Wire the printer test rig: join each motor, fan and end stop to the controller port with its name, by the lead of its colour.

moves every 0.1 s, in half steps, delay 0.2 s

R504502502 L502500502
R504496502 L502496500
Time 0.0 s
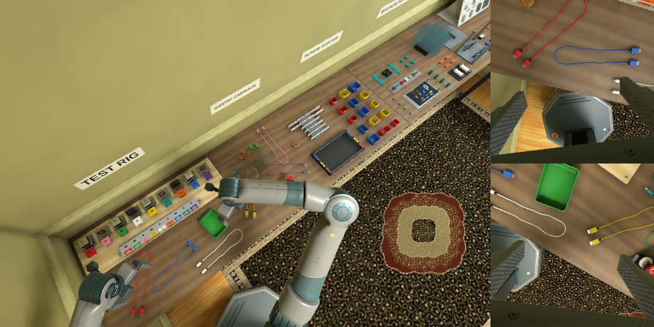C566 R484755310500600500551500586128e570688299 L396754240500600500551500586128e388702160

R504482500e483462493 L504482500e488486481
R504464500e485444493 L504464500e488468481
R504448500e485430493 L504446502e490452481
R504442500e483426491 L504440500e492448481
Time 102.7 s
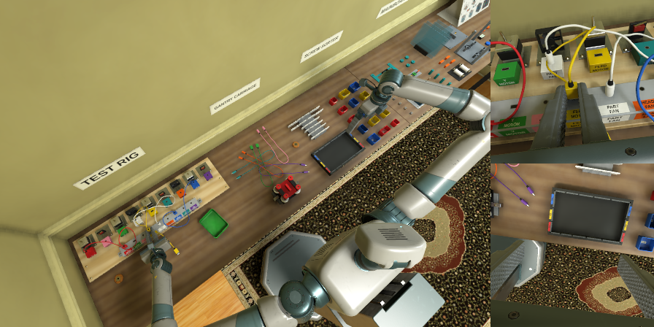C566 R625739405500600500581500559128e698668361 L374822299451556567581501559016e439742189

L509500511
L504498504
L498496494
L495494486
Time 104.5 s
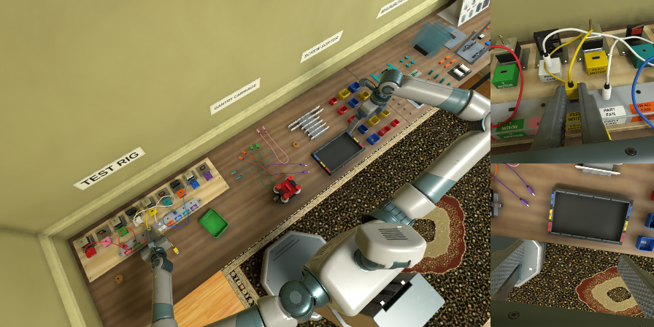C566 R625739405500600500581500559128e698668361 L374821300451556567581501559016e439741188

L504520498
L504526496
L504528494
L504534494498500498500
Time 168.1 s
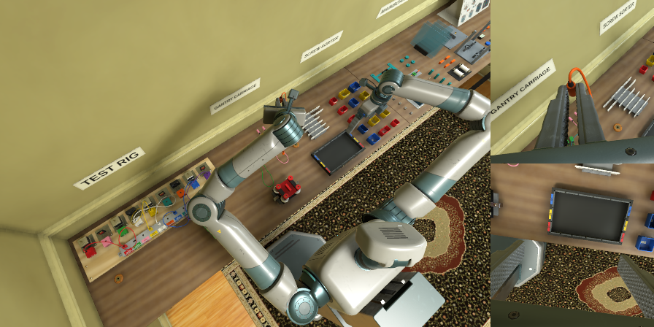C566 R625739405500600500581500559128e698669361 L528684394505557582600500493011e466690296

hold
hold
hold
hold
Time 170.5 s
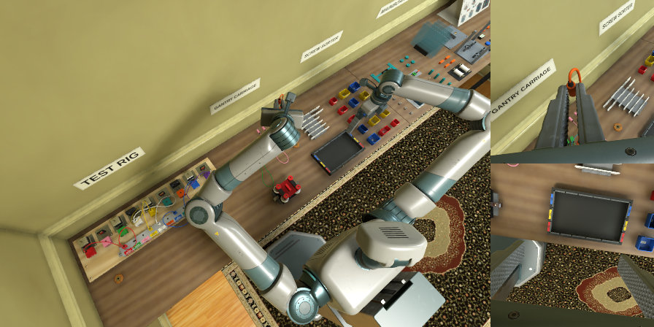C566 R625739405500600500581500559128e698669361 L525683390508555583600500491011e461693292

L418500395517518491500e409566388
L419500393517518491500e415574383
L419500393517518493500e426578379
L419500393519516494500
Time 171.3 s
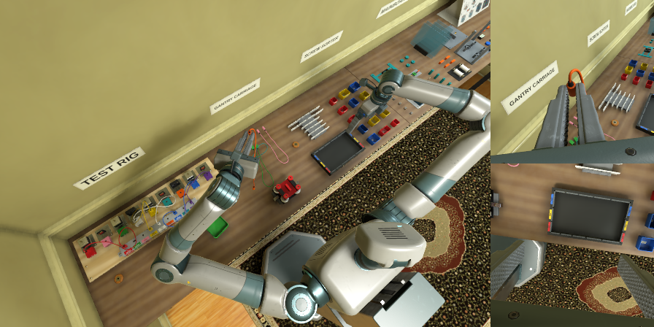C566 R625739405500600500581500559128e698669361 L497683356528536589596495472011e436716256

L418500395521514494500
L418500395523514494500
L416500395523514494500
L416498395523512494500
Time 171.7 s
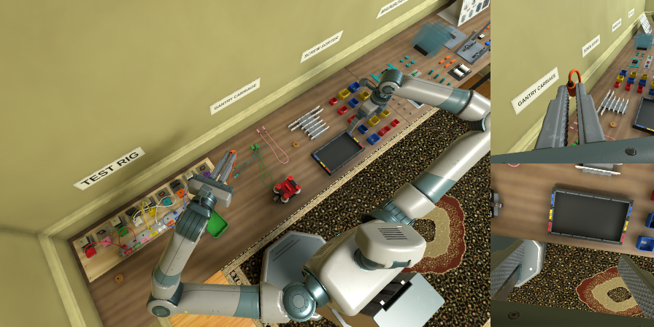C566 R625739405500600500581500559128e698669361 L481683335538522590592496461011e431734225

L416498395523512494500
L418498397523510494500e526550400
L420500399525510494500e529554414
L420500399525510494500
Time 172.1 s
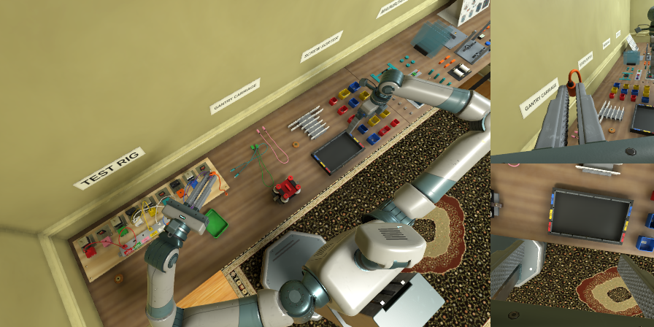C566 R625739405500600500581500559128e698669361 L468683319545509589589499455011e434742208

L418502397525510494500
L418508399522506498500
L420516401518500503500
L425536408511486515500
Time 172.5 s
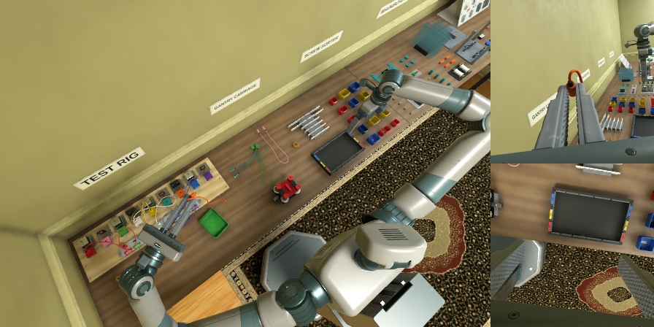C566 R625739405500600500581500559128e698669361 L451683299550493587587504451011e440755194

L431558414504472528500
L436578420499460540500
L438590425496452546500
L438594429498448548500
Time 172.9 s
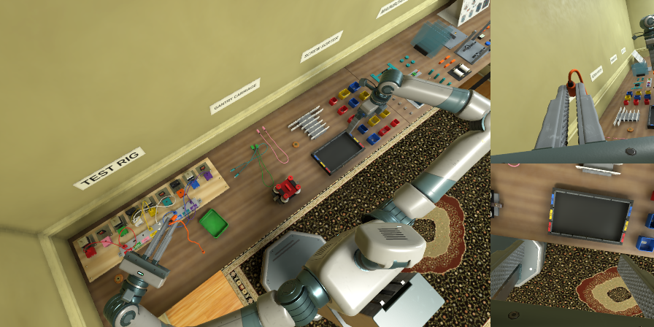C566 R625739405500600500581500559128e698669361 L440689285541494591591516461011e444763190

L437596431498446548500
L443594435493452534500
L453590442485460515500
L465582457471470488500
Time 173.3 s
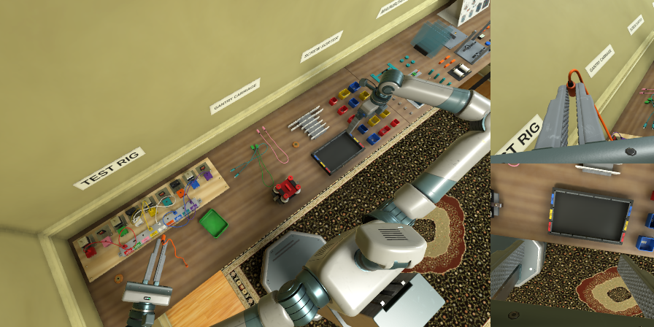C566 R625739405500600500581500559128e698669361 L428707271507503600589544493011e455782185

L478574470461478465500
L488566481456482454500
L489558491455484458500
L483548511465492485500
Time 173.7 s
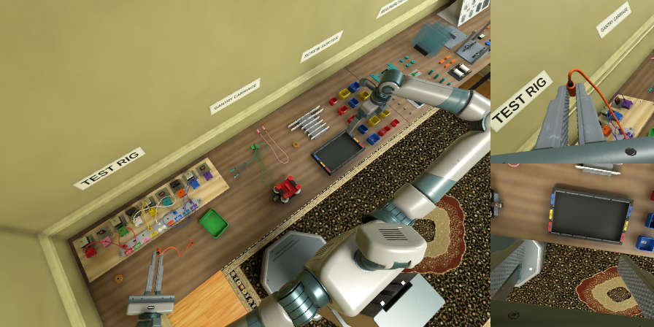C566 R625739405500600500581500559128e698669361 L423719265494520598594533499011e459783180

L475538530475504516500e481446482
L468528550484518547500e482464497
L461520561490526567500e479470508
L458518569496528572500e481482516
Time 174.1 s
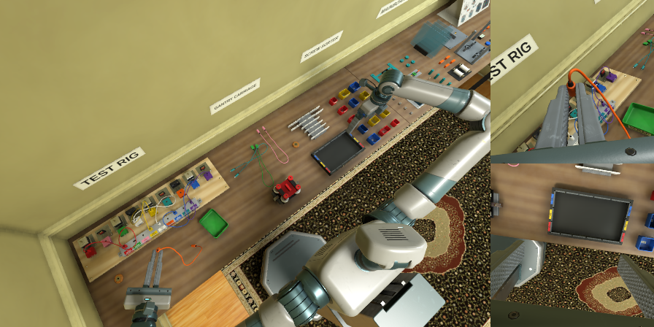C566 R625739405500600500581500559128e698669361 L418728269492541591594532493011e456771173

L458518577501524566500e480488522
L456524593509514543500e482498527
L453530607517504517500e483506533
L452538620525496492500
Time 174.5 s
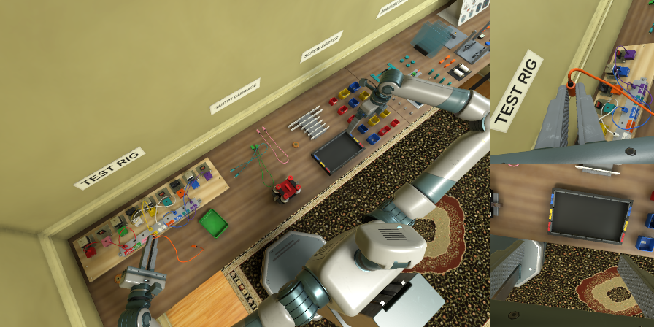C566 R625739405500600500581500559128e698669361 L410732283491539592573565480011e453768176

L451544626528490476500
L456558617523486468500
L464572599515484463500
L472598566501482460500
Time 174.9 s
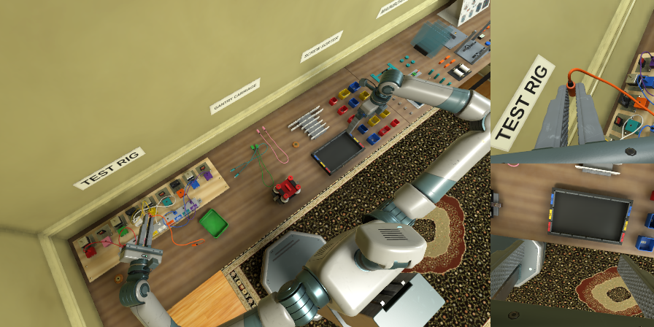C566 R625739405500600500581500559128e698669361 L402738302491528595578561490011e450771183

L481622537489480459500
L487640513479478458500
L490648501475476458500
L490650497473474460500
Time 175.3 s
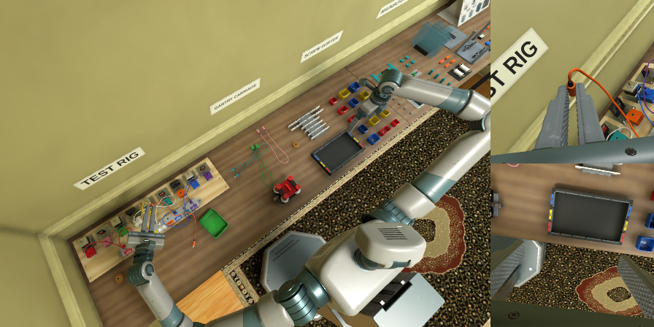C566 R625739405500600500581500559128e698669361 L397760314486534593593537500011e450777190

L490652497473472460500
L490652497473470462500
L492650497473468464500
L494642498476470472500
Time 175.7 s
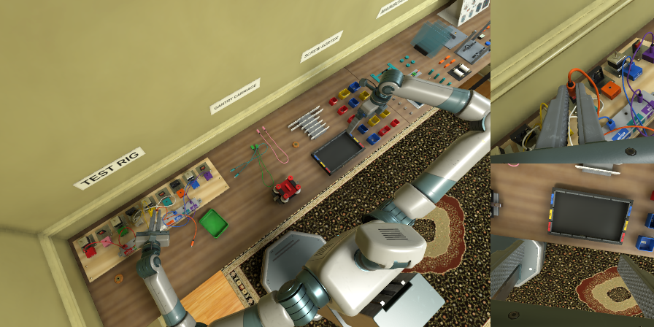C566 R625739405500600500581500559128e698669361 L394787314483552584598514512010e451780190

L494628498482476478500e511538531
L496608498489484487500
L500590498495492494500
L502568498496496498500
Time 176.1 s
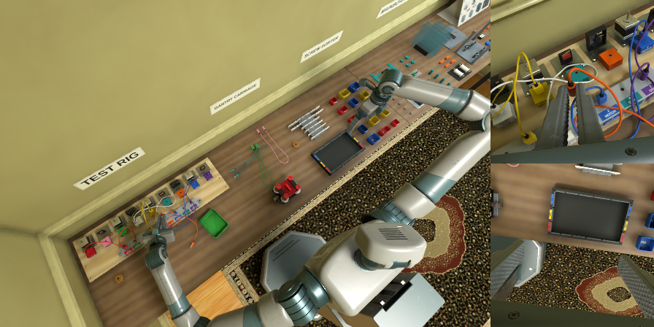C566 R625739405500600500581500559128e698669361 L393808314480564574597502525010e453784194

L502546498
L500524498
L500510498500500500500
hold
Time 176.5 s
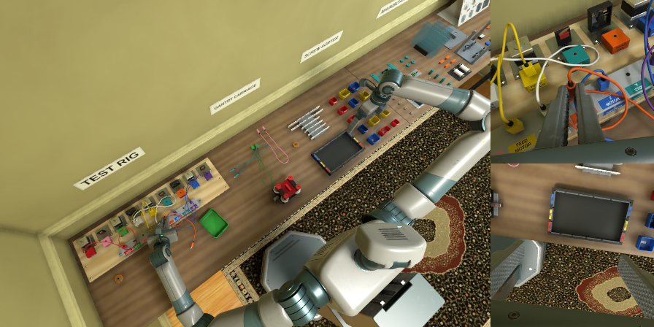C566 R625739405500600500581500559128e698669361 L393820314479566572596500528010e456790196

hold
hold
L504504498
L508510499
L508514499
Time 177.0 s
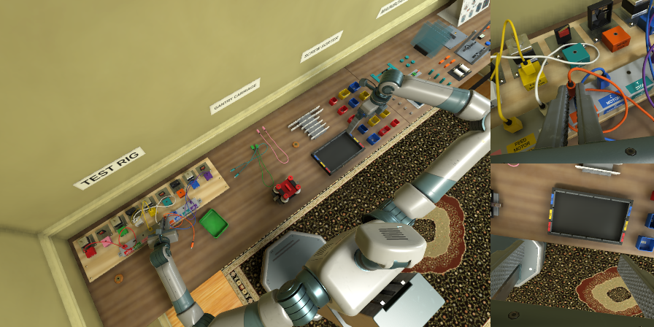C566 R625739405500600500581500559128e698669361 L393821313479566572596500528010e456790196

L504516498
L502516498
L502516498
hold
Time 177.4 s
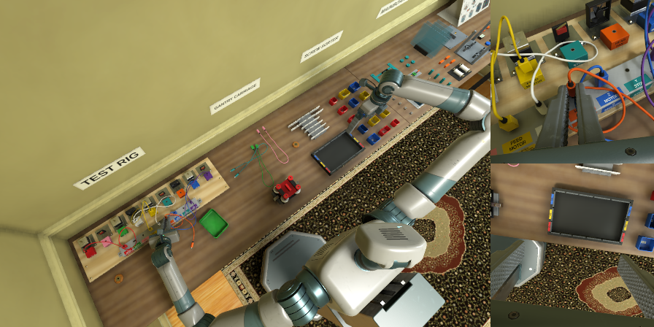C566 R625739405500600500581500559128e698669361 L394823313479566572596500528010e457791196

hold
hold
L504518498
L504524496
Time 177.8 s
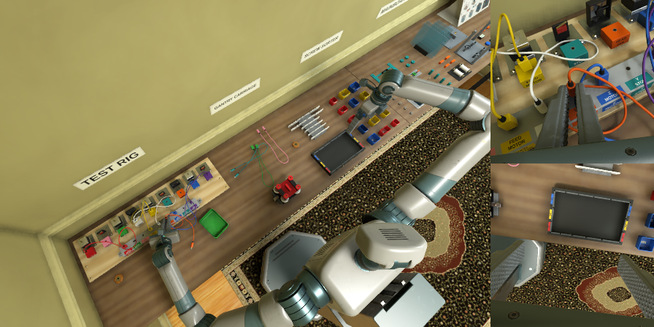C566 R625739405500600500581500559128e698669361 L394823313478565573596501528010e457791195

L504530496
L504534494
L504534494
hold
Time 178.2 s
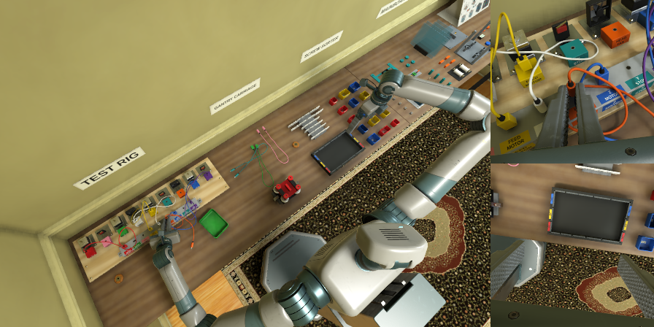C566 R626739405500600500581500559128e698669361 L394824313478563574596501528010e458792195

hold
hold
L504522496
L504518498
hold
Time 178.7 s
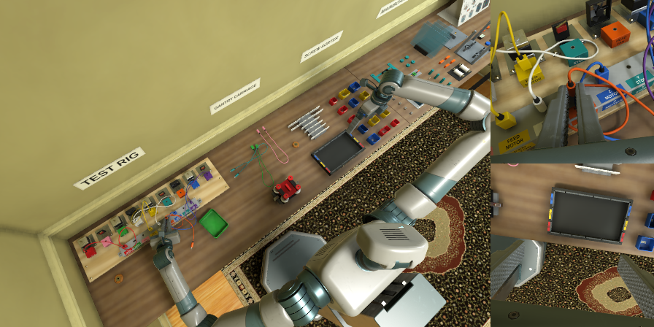C566 R626739405500600500581500559128e698669361 L394824313478563574596501528010e458792195

L504524496
L504528496
L504532494
L504534494
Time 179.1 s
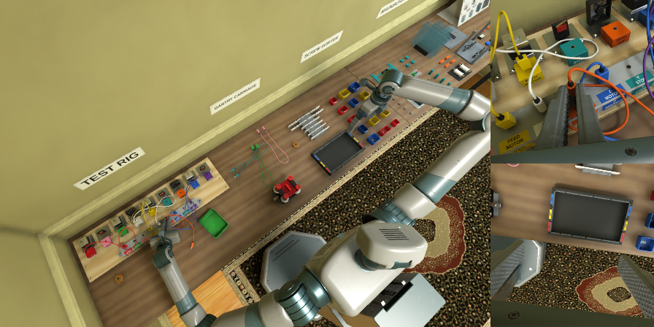C566 R625739405500600500581500559128e698669361 L394824313478564574596501528010e458792195

hold
hold
L502518496
L502506498492500495510
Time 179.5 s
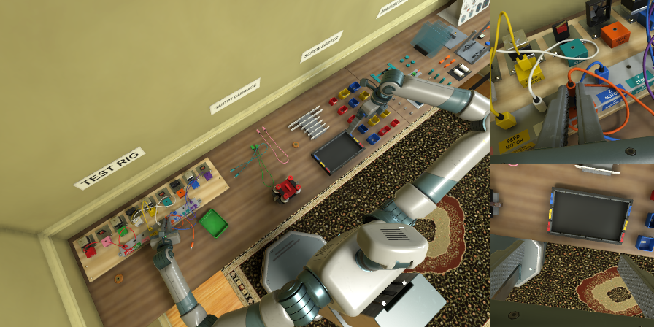C566 R626739405500600500581500559128e698669361 L394824313477563575596501528010e458793195

L500504498494500496508
L500500500496500498500
hold
L502496500
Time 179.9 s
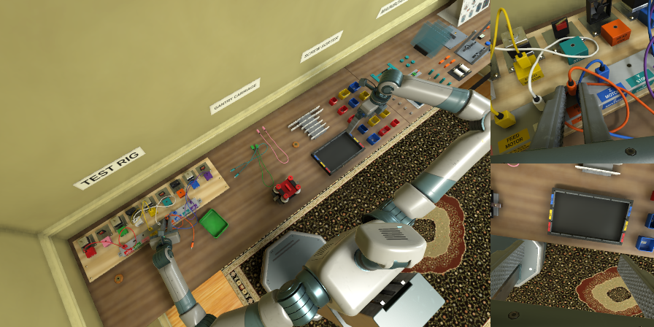C566 R625739405500600500581500559128e698669361 L394825313479565573596500528018e458792195

L500484506
L497472512
L495466516
L497470514
